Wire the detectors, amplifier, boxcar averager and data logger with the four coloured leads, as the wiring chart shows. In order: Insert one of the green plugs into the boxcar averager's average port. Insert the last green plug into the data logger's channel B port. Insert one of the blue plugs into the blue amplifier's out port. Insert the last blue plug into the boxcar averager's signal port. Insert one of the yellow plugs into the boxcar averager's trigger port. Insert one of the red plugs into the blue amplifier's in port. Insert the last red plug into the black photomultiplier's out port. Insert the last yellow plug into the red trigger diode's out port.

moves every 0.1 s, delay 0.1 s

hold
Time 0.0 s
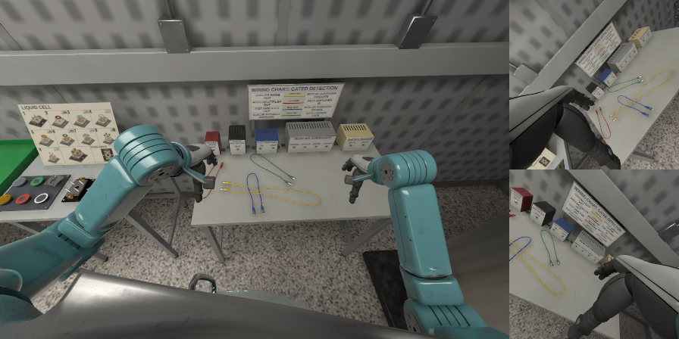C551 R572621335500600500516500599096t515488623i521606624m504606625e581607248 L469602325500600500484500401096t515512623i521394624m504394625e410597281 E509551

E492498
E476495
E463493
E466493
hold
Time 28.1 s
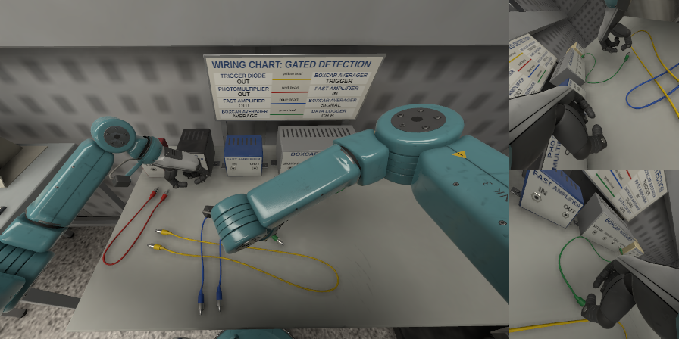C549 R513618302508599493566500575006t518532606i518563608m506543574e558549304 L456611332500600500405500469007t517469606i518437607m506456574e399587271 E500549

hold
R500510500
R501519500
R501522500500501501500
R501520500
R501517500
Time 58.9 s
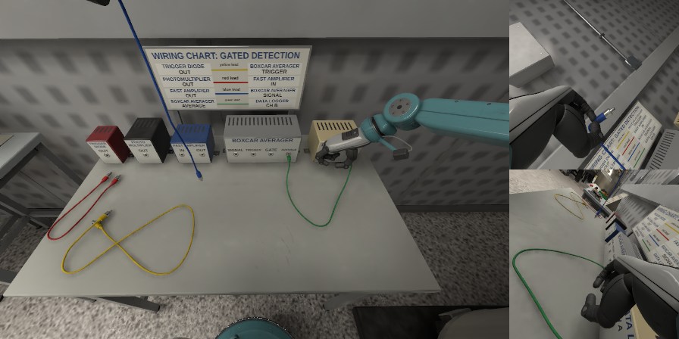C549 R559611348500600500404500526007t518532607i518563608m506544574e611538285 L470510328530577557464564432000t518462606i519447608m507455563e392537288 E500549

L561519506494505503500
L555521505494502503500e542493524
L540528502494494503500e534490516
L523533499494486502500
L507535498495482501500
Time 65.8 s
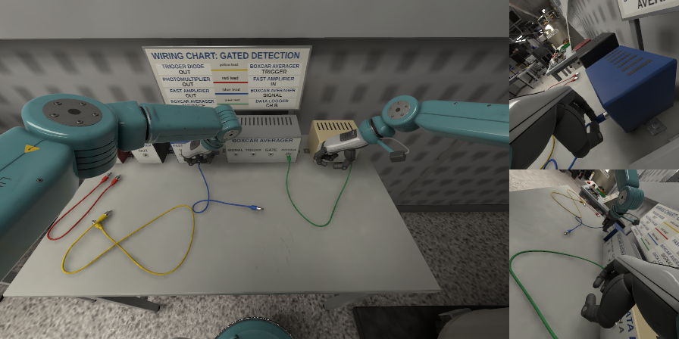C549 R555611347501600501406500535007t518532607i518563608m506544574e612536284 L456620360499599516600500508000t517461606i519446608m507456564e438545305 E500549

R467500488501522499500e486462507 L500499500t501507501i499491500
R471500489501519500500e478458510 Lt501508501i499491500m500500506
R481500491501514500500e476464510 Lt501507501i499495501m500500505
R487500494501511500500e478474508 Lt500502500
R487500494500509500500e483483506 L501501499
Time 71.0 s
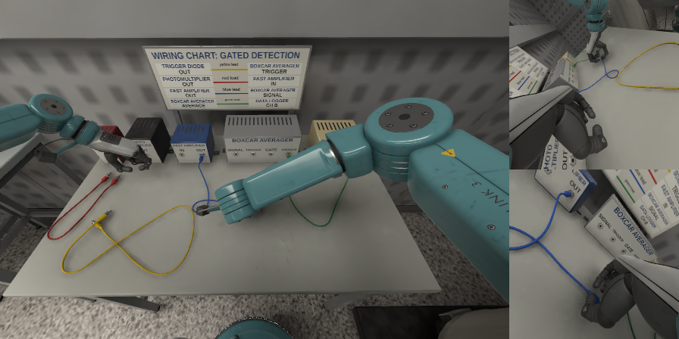C549 R498629324510599498519500598007t518532607i518563608m506544574e554549304 L413610345500600500401500483007t518469607i518437608m507457574e381545276 E500549

hold
R500501500
R500501500
hold
Rt499502500i500497500
Rt500504500i501495501
hold
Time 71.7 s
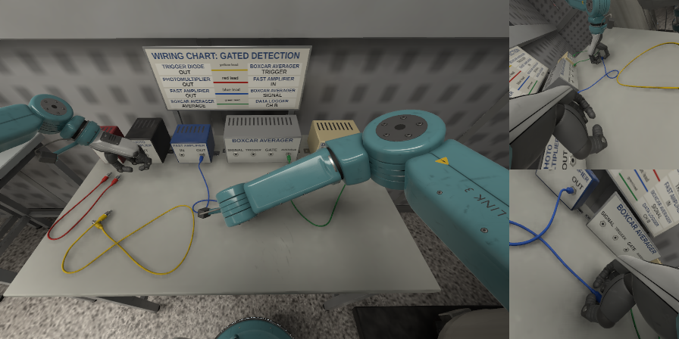C549 R498630324510600498519500598005t518532607i518561607m506544574e555551304 L413611345500600500401500483007t518469607i518437608m507457574e381545277 E500549

Rt500503499i500495500
Rt500502500i500495500
Rt500502500i501495500
Rt500498499i500499499
Rt500502498i500497498m500500498
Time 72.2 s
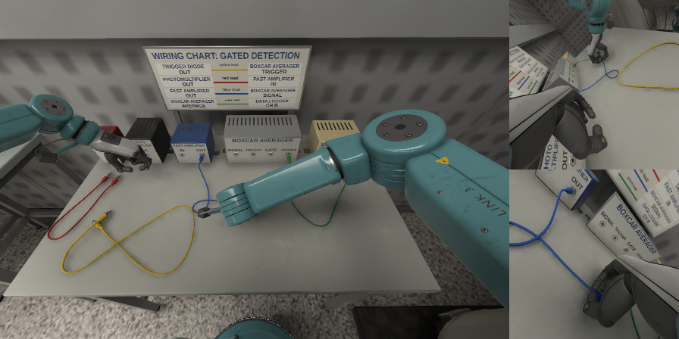C549 R498630324510600498519500598000t518536607i519555608m506544574e555551304 L413611345500600500401500483007t518469607i518437608m507457574e381545277 E500549

Rt501506496i501495496m500500497
Rt501508496i501494497m500500497
R500499500i502493497m500500497
R500492500t500506498i501494498m500500497
R500484500t500503499i500496499m500500497
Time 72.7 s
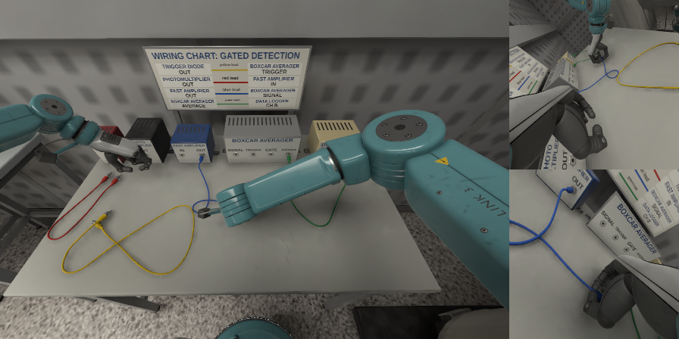C549 R498630324510600498519500598000t518537605i520553607m507544570e555550304 L413611345500600500401500483007t518469607i518437608m507457574e381545276 E500549

R500476500t500503499i499497499m500500497
R500471500m500500497
R500472500m500500497
R500476500i501496498m500500497
R500486500
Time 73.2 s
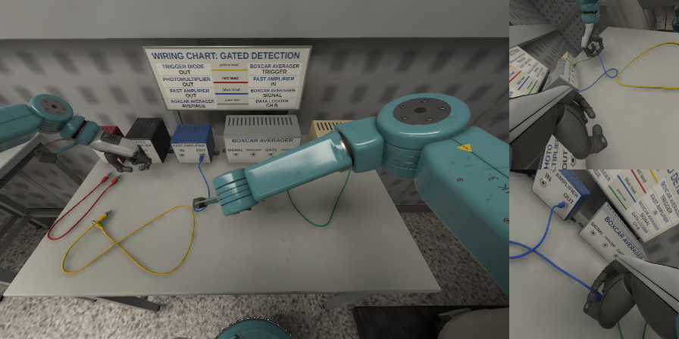C549 R498617324510600498519500598000t517536606i519553608m507544565e558543305 L413611345500600500401500483007t518469607i518437608m507457574e381545276 E500549

Re499494500
hold
R500500500
B501501500
B506509500
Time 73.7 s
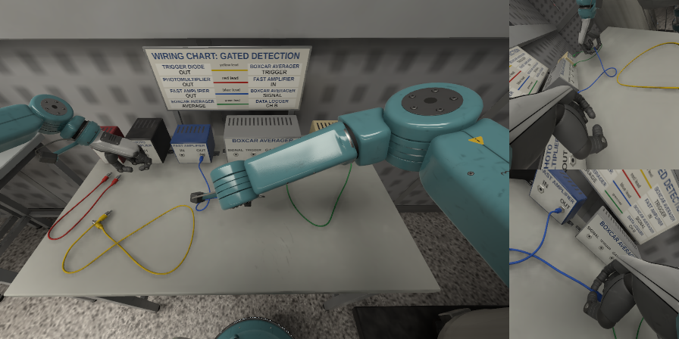C549 R498615324510600498519500598000t517536606i519553608m507544564e558542305 L413611345500600500401500483007t518469607i518437608m507457574e381545277 E500549

B513521500
L497502501 B519531500
B521533500
B516526500
B507513499
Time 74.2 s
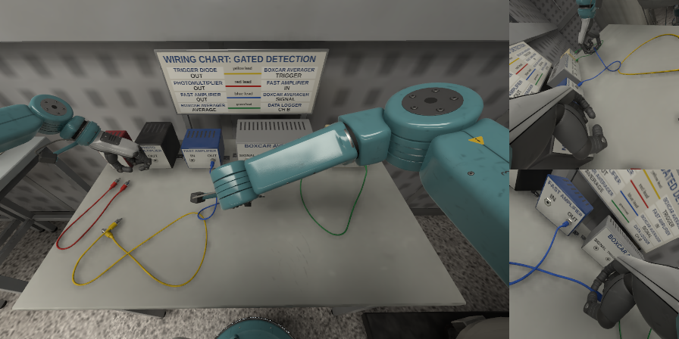C549 R498615324510599498519500598000t517536606i519553608m507544564e557542305 L414611345500600500401500483007t518469607i518437608m507457574e380545277 E500549

hold
hold
hold
hold
hold
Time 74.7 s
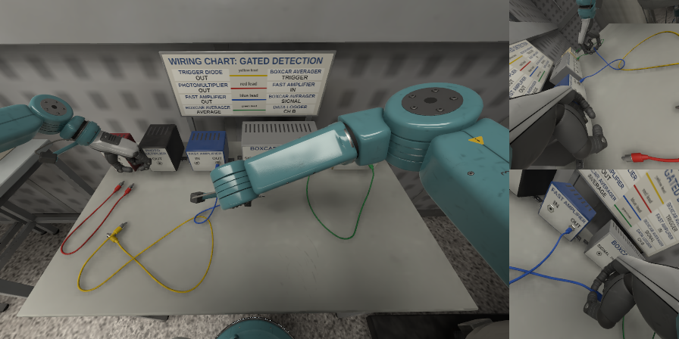C549 R498615324510600498519500598000t517536606i519553608m507544564e558542304 L413611345500600500401500483007t518469607i518437608m507457574e381545276 E500549

hold
hold
hold
R500500502500494500500
R500500503500487500500
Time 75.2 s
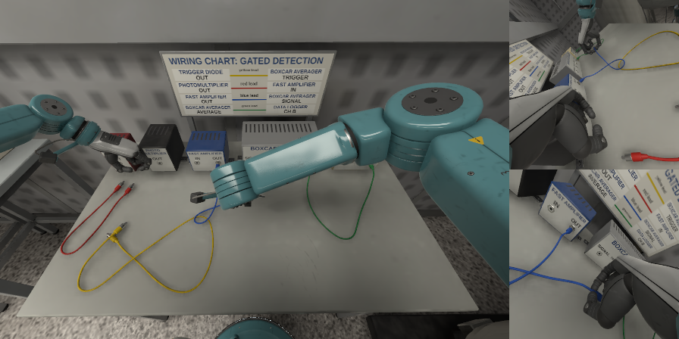C549 R498615324510600498516500599000t517536606i519553608m507544564e558542305 L413611345500600500401500483007t518469607i518437608m507457574e381545276 E500549

R501500505500480501500
R501500507500474501500
R501500508500470501500e525490498
R501500508500469501500e525489497
R500500508500468501500t501505498m500501500e525491497
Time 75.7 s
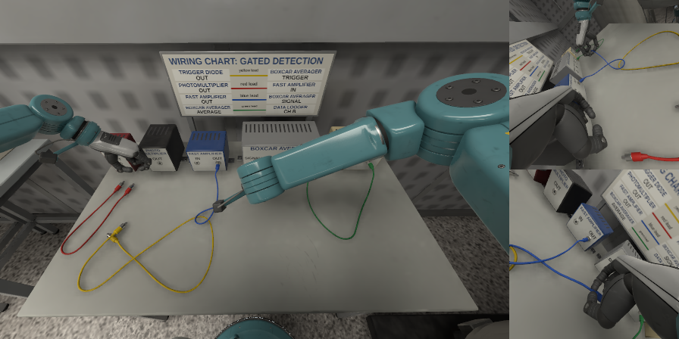C549 R499615328509600503468500595000t517536606i519553608m507544564e570538304 L413611345500600500401500483007t518469607i518437608m507457574e381545277 E500549

R501500508499468501500t501506497i501495497m500501499e524492496
R501500508499468501500t501507497i501494497e520491496
R501500508500468501500t501507497i501493496e513487496
R501502507499467501500t501508496i501492496
R501501507499468501500t501509496
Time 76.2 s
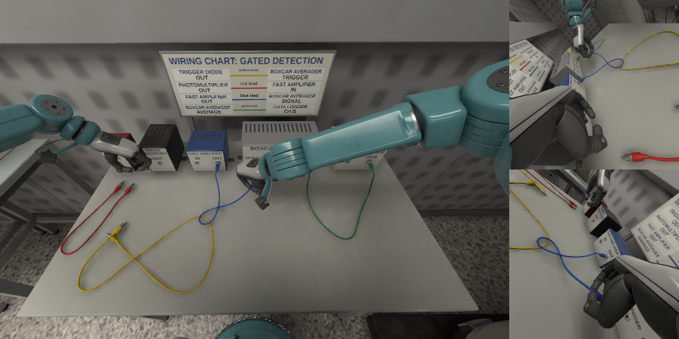C549 R499616332505600506420501560000t518537606i519553608m507545563e578531302 L413611345500600500401500483007t518469607i518437608m507457574e381545277 E500549

R500500505499474501500
R500499505500481500500i501492495e485482500
R499499505501484500500t501508496i501493496e499503501
R499501504500484500500t501504498i501496498m500500499e515526501
R500501503499481500500m499500500e521542500
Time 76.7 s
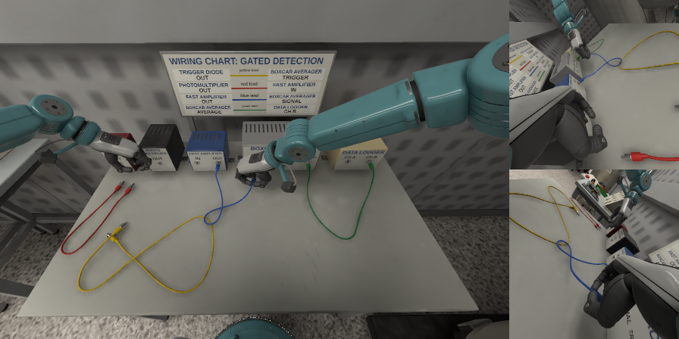C549 R499615335502600507403500526000t518537606i519553608m507545563e577529302 L413611345500600500401500483007t518469607i518437608m507457574e381545276 E500549

R501501504499478500500
R502504510500482501500t501505497i501495497m500500501
R501507516500489501500t501506497i501494497
R500512518500495500500t501507496i501493496
R500514518t501508496
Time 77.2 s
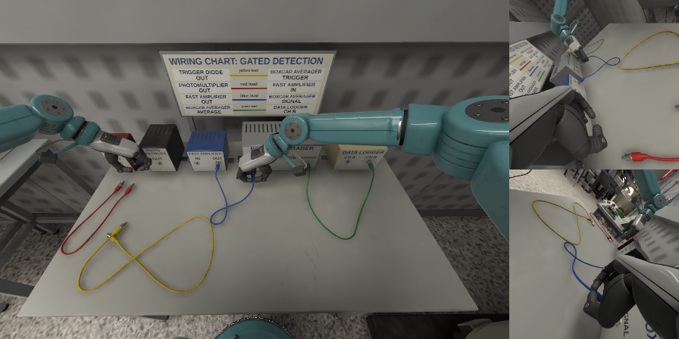C549 R499619341499600505400499501000t518536606i519553608m506545563e578547302 L413611345500600500401500483007t518469607i518437608m507457574e381545277 E500549

R500511516t501509496i501492496m500500499
R500505514t500506497i501495497
R500502508t501504498i501496498
hold
Rm500500501
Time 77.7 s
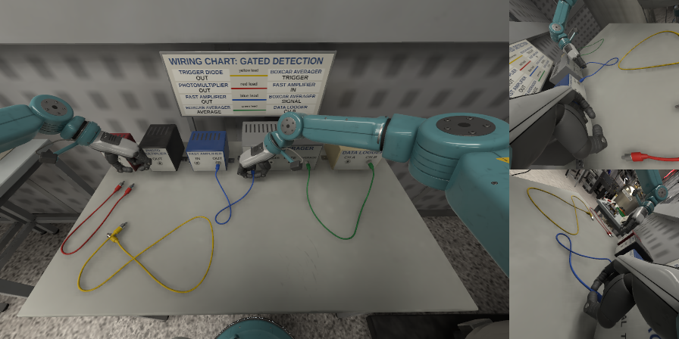C549 R499622347500600506400500500000t518536606i519553608m506545562e574551302 L413611345500600500401500483007t518469607i518437608m507457574e381545277 E500549

hold
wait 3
R500499504503502500500
R500498507506504500500
R499497506506504500500
R499498505505504500500e501490501
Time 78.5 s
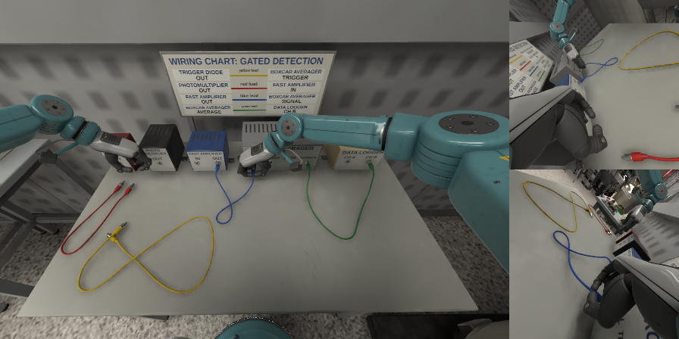C549 R499621349500599511400500504000t518536606i519553608m506545563e575549303 L413611345500600500401500483007t518469607i518437608m507457574e381545277 E500549

R499499505e499493501
R499499506
R500500506
R501500506
R501500505501500500500t500506497i501495497
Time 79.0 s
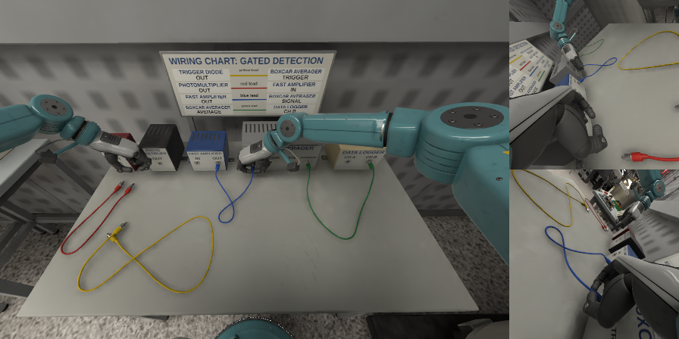C549 R499621351501599514400500507000t519536606i519553608m506545563e574548303 L413611345500600500401500483007t518469607i518437608m507457574e381545277 E500549

Rt500507497i501494497
Rt500508497i501493496
Rt500509496
Ri501492495
Rt500509495m500500499
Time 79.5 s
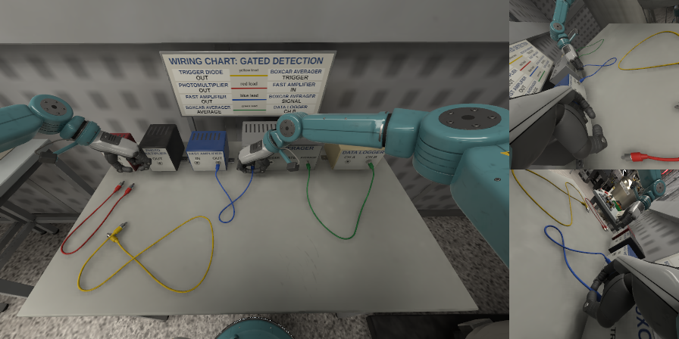C549 R499621352501599515400500506000t519537606i519553608m506545563e574548303 L413611345500600500401500483007t518469607i518437608m507457574e381545277 E500549

Rt500511494i502490494
R502499507t501517490i503485489m500500501
R503498510t502518489i504484488m500500501
R503498512
R502497514m500500499
R503497514
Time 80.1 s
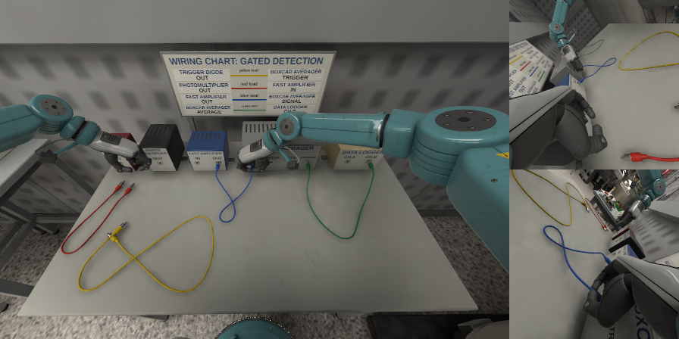C549 R499621354501599514400500506000t519538605i519553607m506545563e573549304 L413611345500600500401500483007t518469607i518437608m507457574e381545277 E500549

hold
hold
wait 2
R503498506
R503498503
R502498501
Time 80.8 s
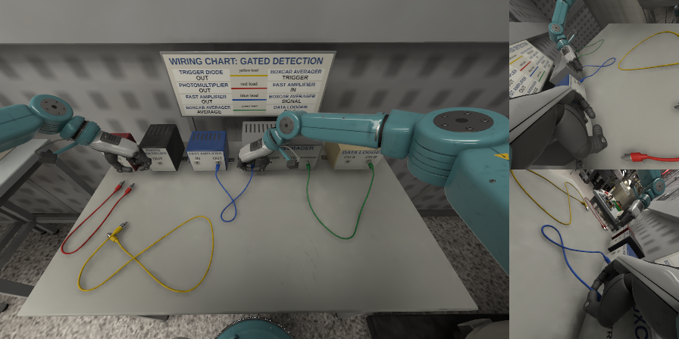C549 R499621353501599515400500506000t519538605i519553607m506545562e573549303 L413611345500600500401500483007t518469607i518437608m507457574e381545277 E500549

R502498499
hold
hold
R500499500
hold
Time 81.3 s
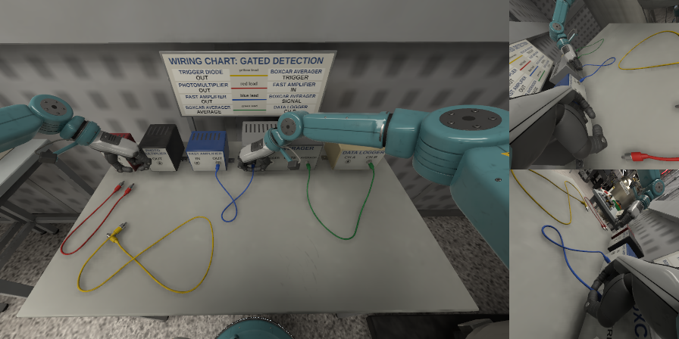C549 R499620353501599515400500507000t518538605i519553608m506545562e574548303 L413611345500600500401500483007t518469607i518437608m507457574e381545276 E500549

hold
R500499498t502515491i503485490m500500501 L499500488500504500500
R500499497t501507496i501495495m500500504 L497501475499509500500
R500499495t500497501i499506499m500499508 L494501462498513500500
R500499495t500493503i499509500m500499509 L493501453498516500500
R500500494t501492503i499509500 L493503447498519500500
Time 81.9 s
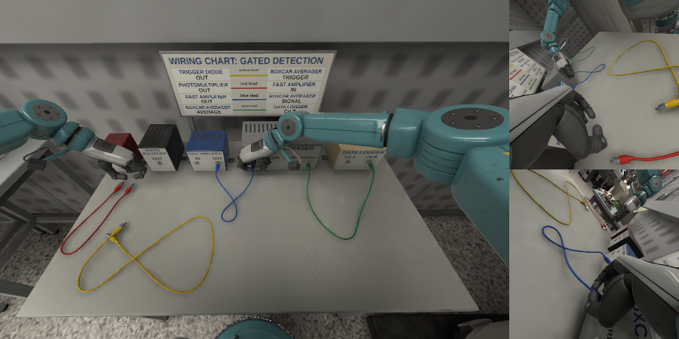C549 R499620352501599515400500507000t517537606i519556607m506544568e575548303 L411611333500600499400500498007t518469607i518437608m507457574e375545268 E500549

R500500495t500495500i499505501m500499504 L492506446498520500500e485496471
R500498496m500500502 L493510451498518500500e489497477
R500494496t500500499 L495512459497516500500
R500487494 L496512469498512500500
R501483491 L497510479498508500500
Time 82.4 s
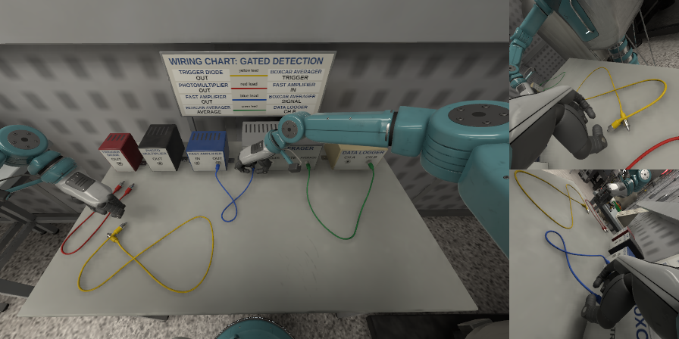C549 R499618349501599515400500507007t518531607i518563608m507543574e577545303 L408616307498600496405500530007t518469607i518437608m507457574e369545256 E500549

R504482484499501500500e512477498 L498505489499504500500
R511484478498501500500
R530489484498501500500
R549495494497501500500
R560499502497502500500e544505481
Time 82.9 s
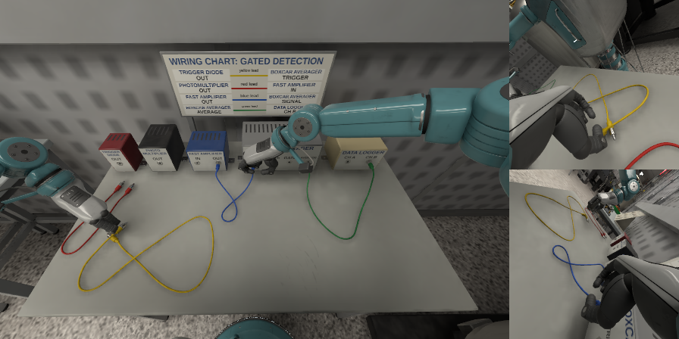C549 R509611342501599513400500508007t518531607i518563608m507543574e591537298 L407618303498600495406500535007t518469607i518437608m507457574e369545255 E500549

R562501504497502500500e541506479
R562501504497501500500e537507478
R562501504497501500500e533507477
R562500505497502500500e529506476
R562500504497502500500e524506479
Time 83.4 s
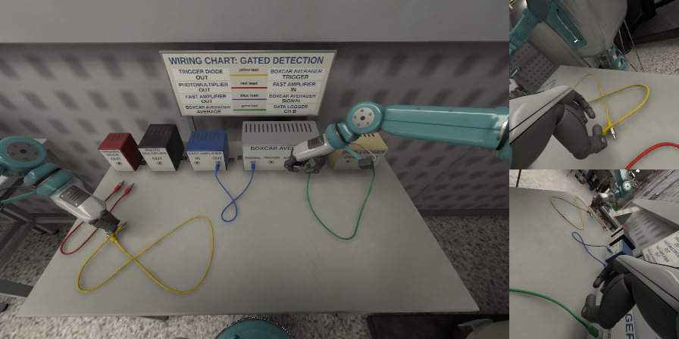C549 R542610343500600508401500511007t518531607i518563608m507543574e610540286 L407617303498600495406500535007t518469607i518437608m507457574e369544254 E500549

R562501504497502500500e520505481
R562501504497502500500e516504483
R561500503497501500500e512504486
R559501503497501499500e508504490
R552501503498501499500e505503494
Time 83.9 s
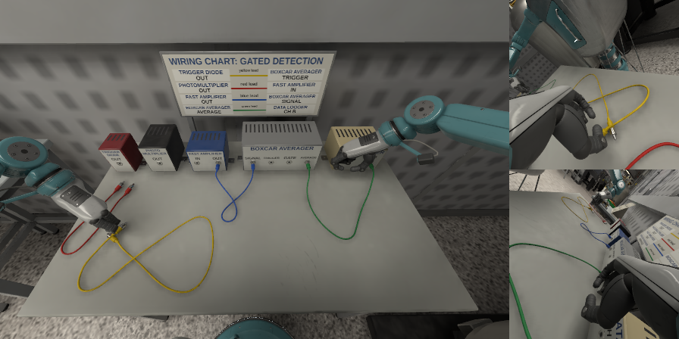C549 R575611345500600503401499514007t518531607i518563608m507543574e618543278 L407618303498600495406500535007t518469607i518437608m507457574e369545255 E500549

R544500503498501500500e501502499
R533500502
R523501502499501499500
R512501501
R504500500
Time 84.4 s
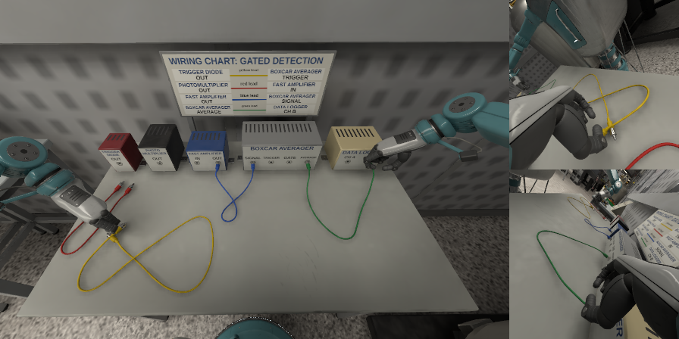C549 R594611345500600500401500516007t518531607i518563608m507543574e618544277 L407618303498600495406500535007t518469607i518437608m507457574e369545255 E500549

hold
hold
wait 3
L500500499
hold
hold
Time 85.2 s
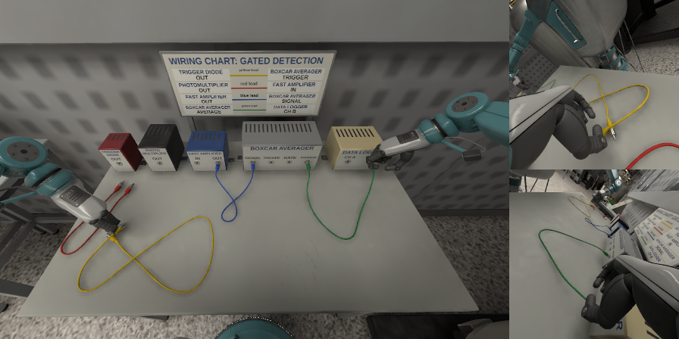C549 R595611345500600500401500516007t518531607i518563608m507543574e619544277 L407618303498600495406500535007t518469607i518437608m507457574e369545254 E500549

hold
L500511500500501500500
L500521500499502500500
L500522500
L500518500
L500513500
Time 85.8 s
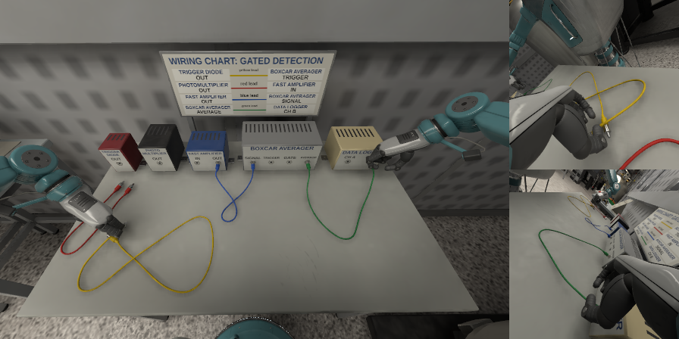C549 R595611345500600500401500516007t518531607i518563608m507543574e619544277 L407625303498600494407500536007t518469607i518437608m507457574e370548257 E500549

L500509500
L500505500
hold
Lt500500501
hold
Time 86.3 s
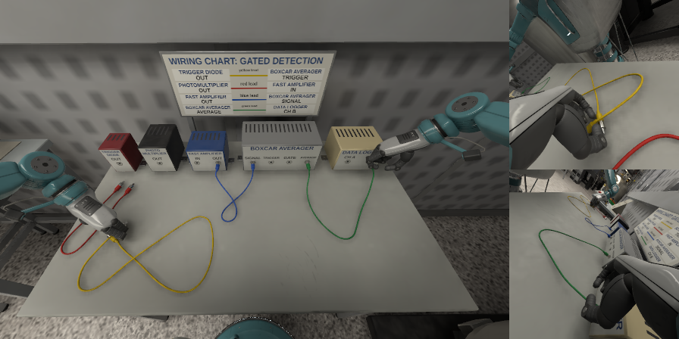C549 R595611345500600500401500516007t518531607i518563608m507543574e618544277 L407628303498600494407500536006t518469605i518437608m507457574e370548258 E500549

Lt500499502i500503500
Lt500496501i500505500
Li501505500
Li501505500
Lt500499501i501505500
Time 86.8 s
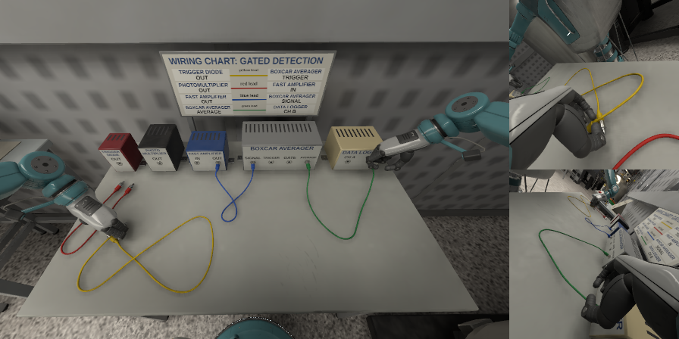C549 R595611345500600500401500516007t518531607i518563608m507543574e618544277 L407628303498600494407500536000t518464605i519442608m507457574e370548258 E500549

Lt500499501i500505499
Lt500498501i500505499
Lt500501500i500502498
Lt501498499i501505497m500500498
Lt501494497i502508495m500500497
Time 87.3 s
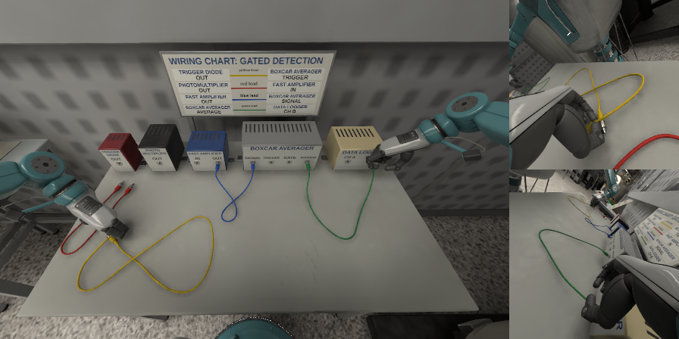C549 R595611345500600500401500516007t518531607i518563608m507543574e618544277 L407628303498600494407500536000t517464605i519445608m507457574e370548258 E500549

L500501499m500500497
L500494499t501493497i501508495m500500497
L500486499t501493497m500500497
L501477500t501495498i501506497m500500497
L502473501t501498500i501504499m500500497
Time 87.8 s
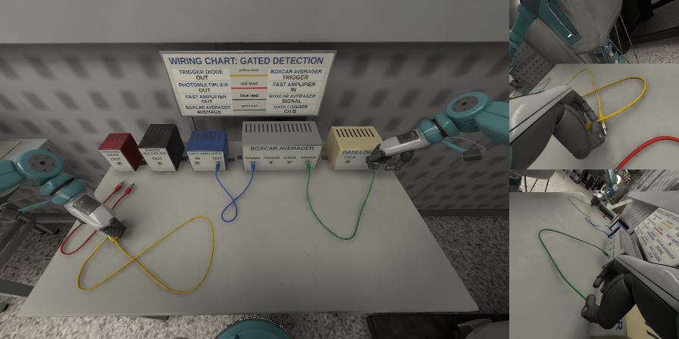C549 R595611345500600500401500516007t518531607i518563608m507543574e619544277 L407624303498600494407500536000t518463605i519447607m507457569e370547256 E500549

L507476502i501504498m500500497e498489497
L511483503500499500500t500497499m500500497
L508491502t500496499m500499498
hold
L500500500
